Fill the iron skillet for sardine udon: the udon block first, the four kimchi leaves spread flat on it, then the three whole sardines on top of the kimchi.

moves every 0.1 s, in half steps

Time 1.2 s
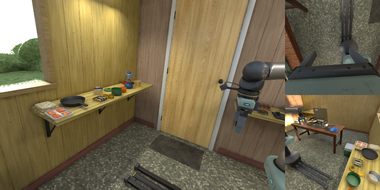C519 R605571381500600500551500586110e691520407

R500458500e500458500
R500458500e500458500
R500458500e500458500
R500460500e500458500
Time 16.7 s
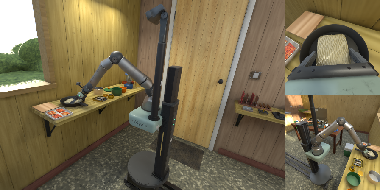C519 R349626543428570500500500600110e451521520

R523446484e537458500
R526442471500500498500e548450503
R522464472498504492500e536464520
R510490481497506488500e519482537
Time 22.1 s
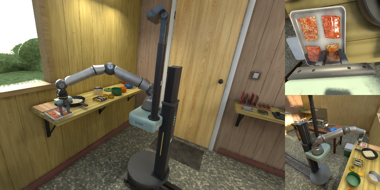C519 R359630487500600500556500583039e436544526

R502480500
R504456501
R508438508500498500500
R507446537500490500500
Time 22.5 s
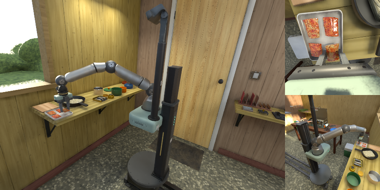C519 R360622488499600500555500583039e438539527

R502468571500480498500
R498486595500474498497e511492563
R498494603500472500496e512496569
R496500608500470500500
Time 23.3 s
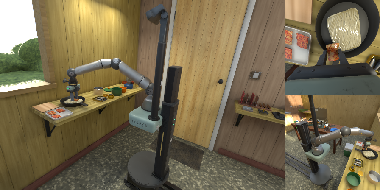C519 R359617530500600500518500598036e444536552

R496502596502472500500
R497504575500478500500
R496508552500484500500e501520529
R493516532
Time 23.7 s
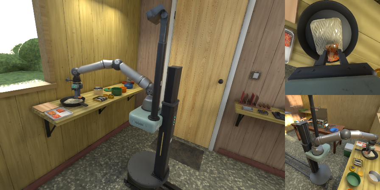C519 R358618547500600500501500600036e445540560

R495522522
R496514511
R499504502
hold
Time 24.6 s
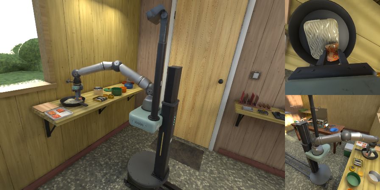C519 R357623550500600500500500600036e445543561

R500516500500500500515
R501510504
R499504506
hold
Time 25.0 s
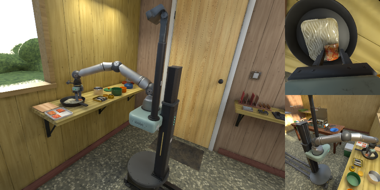C519 R357625551500600500500500600051e444544562

hold
hold
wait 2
R500486500
R501470494
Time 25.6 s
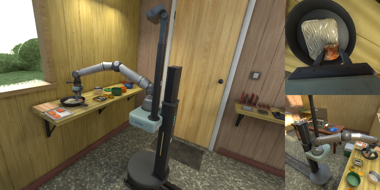C519 R357623551500600500500500600051e444543562

R499462471500504500500
R497464443500510500500
R494476421500516500500
R495492407500522500500
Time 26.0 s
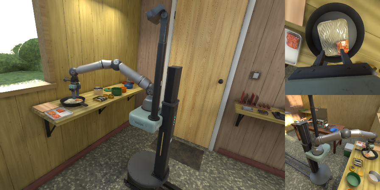C519 R356617537500600500509500600051e444539555

R493500401500524500500
R495498399500524500500e482504449
R493498401500522500500
R493500401500522500500
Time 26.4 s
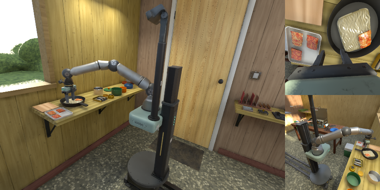C519 R355617515500600501527499596051e440540544

R495500399500522500500
R495502399498522500500
R493500399498522500500
R494500403500522500500
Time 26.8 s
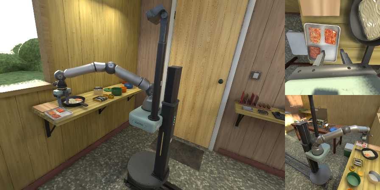C519 R354616493500600500543500590051e437543529

R496502415500524500500
R496504429500524500500
R493506442500516500500
R492512450
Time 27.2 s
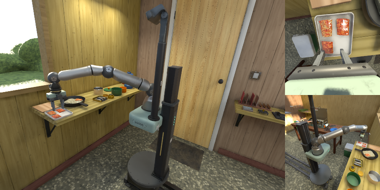C519 R353618478500600500556500583051e435548516

R493518469500502500500
R494522483
R496514493
hold
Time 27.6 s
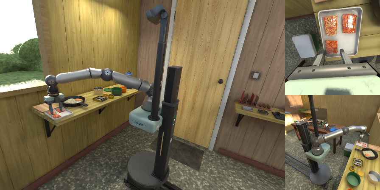C519 R352621474500600500556499583051e434553511

R498498500
hold
hold
hold
R500510508
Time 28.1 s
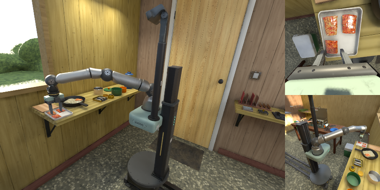C519 R352621474500600500556500583051e434554511

R502520516
R501524514e499502521
R501524504
R500528500
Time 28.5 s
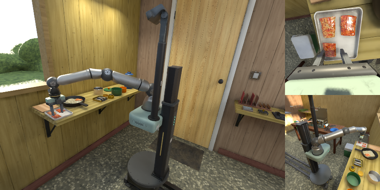C519 R352626477500600500556500583051e433554514

R500526502
R507516511
R513504520
R509498510
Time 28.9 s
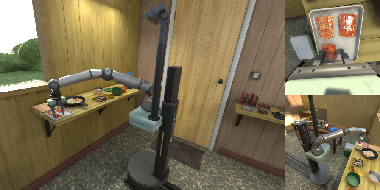C519 R353629479500600500556500583051e433553517

R497492495500500500500
R493496487
R491500490
R495508495
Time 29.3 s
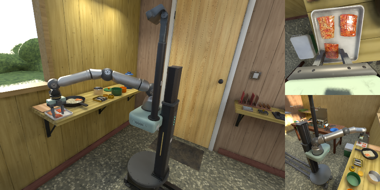C519 R352628477500600500556500583051e433554515

R499514496500500500497
R500512500
R500506500
R500502500500500500497
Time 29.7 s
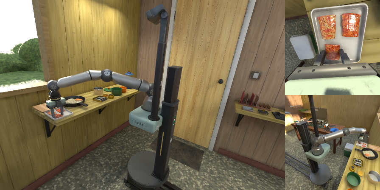C519 R352630477500600500556500583048e433556514

hold
R500500500500500500497
hold
R500500500500500500497
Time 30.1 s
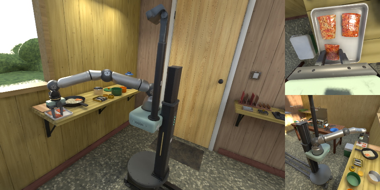C519 R352630477500600500556500583042e433556514

hold
R500500500
hold
R500498500
R500492500
R502482500
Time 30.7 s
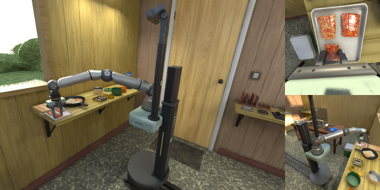C519 R352630477500600500556500583039e433555514

R506460499
R510440506500498500500
R510444533500490500500
R511464563500480500500
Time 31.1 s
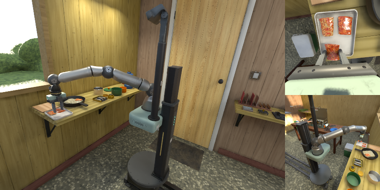C519 R354619479500600500553500585039e435548517

R508484586500474500500e511466573
R509494599500472500500
R508500605500470498500
R510500604500470498500
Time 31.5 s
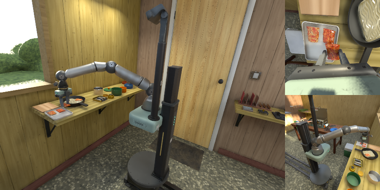C519 R355617500500600500534500594039e438541534

R508500603500472500500
R510500603500472500500
R509500599500470500500
R507500591500470500500e516502558
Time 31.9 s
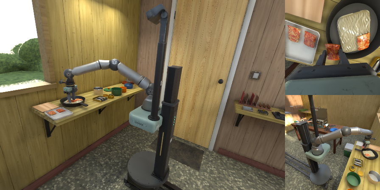C519 R357617523500600500512500599039e442538548

R504504569502478500500
R501510549502486500500
R499516529
R497520521500498500500
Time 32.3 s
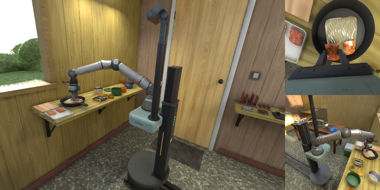C519 R358619534500600500500500600039e443540554

R496514509
R499506502
hold
hold
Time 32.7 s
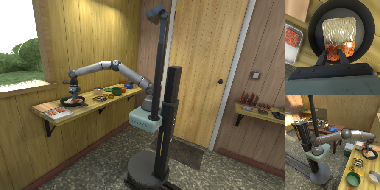C519 R357621536500600500500500600039e443541555

hold
R500506500
R500514500
R500520500
R500518500500500500512
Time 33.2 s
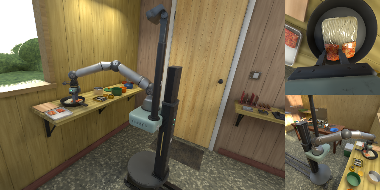C519 R357624536500600500500500600039e442542555

R499510496
R500502492
R501500494
hold
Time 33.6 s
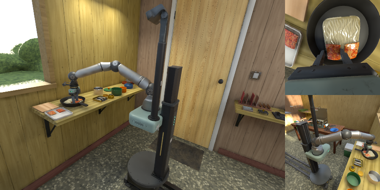C519 R357625535500600500500500600051e442542555

hold
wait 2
R500486498
R499470494
R493462479500506500500
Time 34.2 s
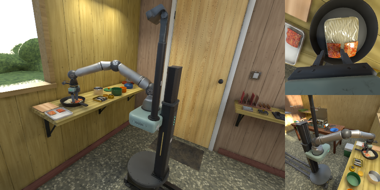C519 R357621534500600500500500600051e442541554

R487466460500514500500
R484478448500522500500
R482490442500530500500
R481498435500534500500
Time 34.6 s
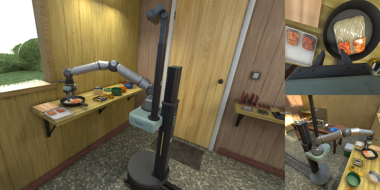C519 R353617522500600500519500598051e440541546

R477500427500534500500
R477498427500534500500e479530445
R478500433500534500500
R483502446500532502500
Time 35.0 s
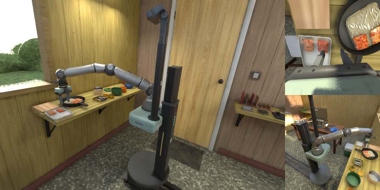C519 R349617507500600500544500590051e435547533

R486504458500530502500
R485506464498522500500
R485512464498510500500
R486518475
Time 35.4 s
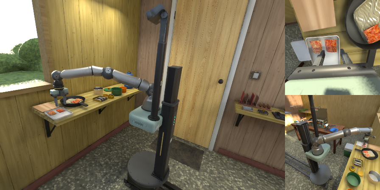C519 R346619499500600500555501583051e433553525

R489520486
R492514494500500500500
hold
hold
hold
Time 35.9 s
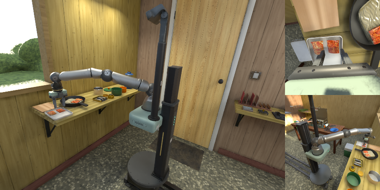C519 R344621497500600500556500583051e432557522

hold
R494520501
R490540500
R492542500
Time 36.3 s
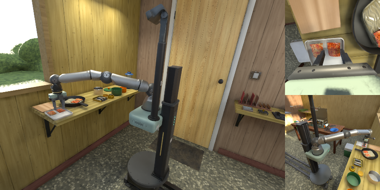C519 R343627498500600500555500583051e431561521

R498528499500502500500
R497516497
R496506493
R499494496
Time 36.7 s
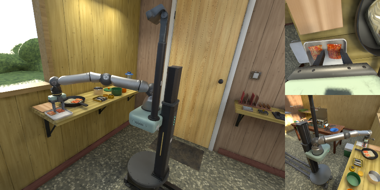C519 R342629497500600500556500583051e430564519

R501490504
R504494507
R506502507
R503508505
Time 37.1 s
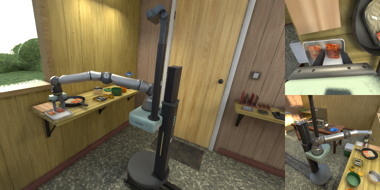C519 R343628498500600500556500583051e430562521

R500512502500500500497
R500512500500500500496
R500506500
R500502500500500500497
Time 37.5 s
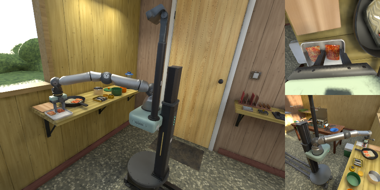C519 R343630498500600500556500583044e430562521

hold
R500500500500500500497
hold
R500500500500500500497
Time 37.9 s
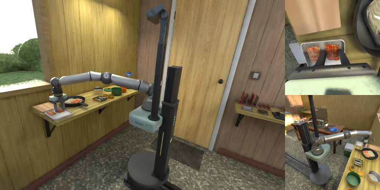C519 R343630498500600500556500583039e430562521

hold
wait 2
R500492500
R502478500
R507452503
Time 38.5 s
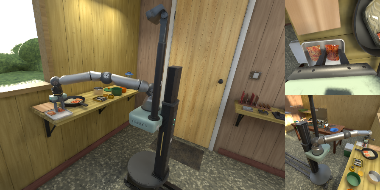C519 R343628498500600500556500583039e431561521

R509434512500498500500
R505446540500486500500
R501472567502474500500
R497490591500468500500
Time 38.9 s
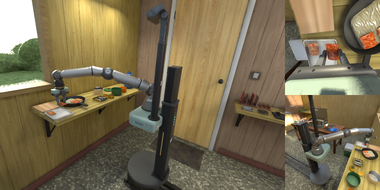C519 R344618506500600500548500588039e433554527

R496496604500464500500e507500564
R495498612500464500500
R497500612500464500500
R496500608500464500500
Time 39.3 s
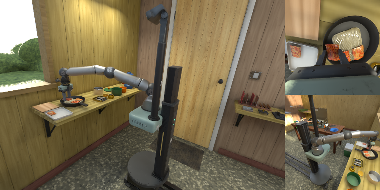C519 R343617530499600500522500598039e434554540

R496502597502466500500
R497506575502474500500
R495508550500482502500
R494516534500490500500
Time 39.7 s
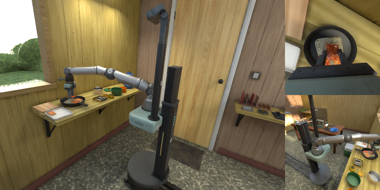C519 R343618547499600500502500600039e434559546

R495520522
R496516509
hold
hold
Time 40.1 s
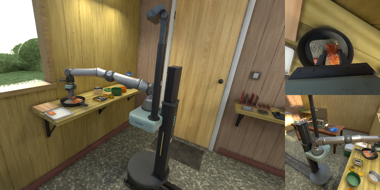C519 R342621550500600500500500600039e432563545

hold
hold
R500508500
R500516500
R500518500
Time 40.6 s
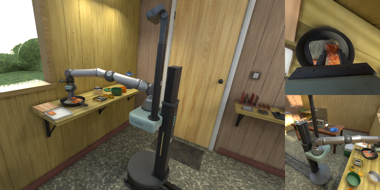C519 R342623550500600500500500600039e432563545

R500516500500500502512
R500510502
R499504506
hold
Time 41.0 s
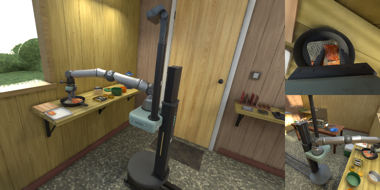C519 R342625551499600500500500600051e433563547

hold
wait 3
R500484498
R501468494
R498462472500504502500
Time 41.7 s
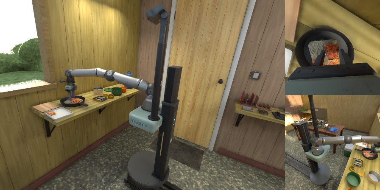C519 R342622550499600500500500600051e433562546

R494464446501512504500
R492476422501520506500
R491490410502526508500
R491498401502528508500
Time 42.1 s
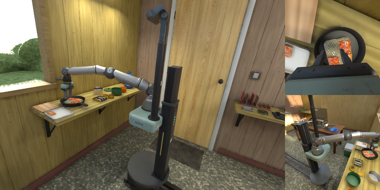C519 R340617535495600502514499599051e434555540

R491498399502526510500e497484460
R489498400502526510500
R489498400502526510500
R490500397504526507500
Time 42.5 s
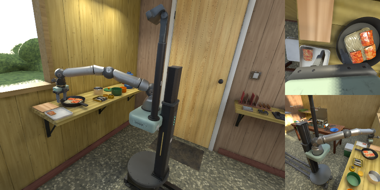C519 R338616512489599506534499594051e433553529

R492500403502528508500
R493500415502528510500
R495500433502526510500
R495506446502518508500
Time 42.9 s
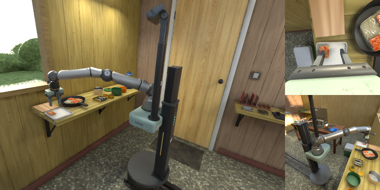C519 R337616494484598511553500585051e432556515

R496512456501508504500
R495518470
R494522483
R496514493500500500500
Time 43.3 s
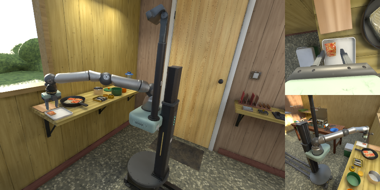C519 R336620487482598512556500583051e432562508

hold
R500500500
hold
hold
hold
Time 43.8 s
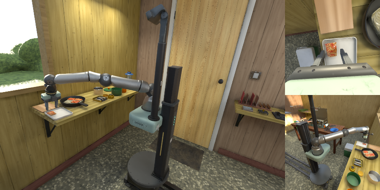C519 R336621486482598512556500583051e432563508

R496520507
R493538512
R494542510
R499530506
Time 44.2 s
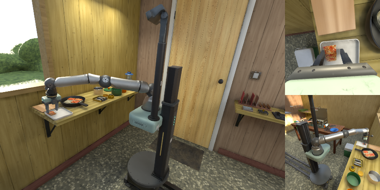C519 R335628488483598512556500583051e431566508

R505514511
R510502516
R506494507
R499490496
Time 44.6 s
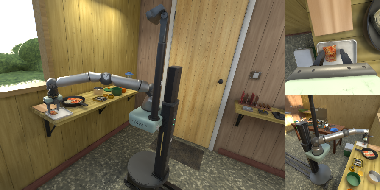C519 R336628490482598512556500583051e431562512

R495496489
R494502491
R496510493
R499512496500500500497
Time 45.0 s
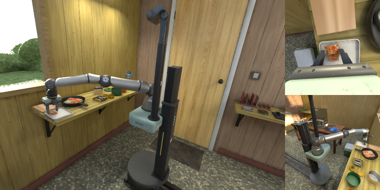C519 R335629488483598512556500583051e431565509

R500512500500500500496
R498508500
R498502500500502500497
R500500500
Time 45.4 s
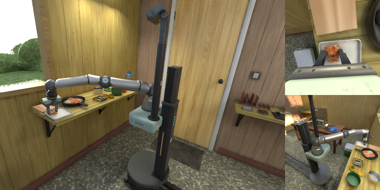C519 R335630488483598512556500583044e431567509

R500500500500500500497
hold
R500500500500500500497
hold
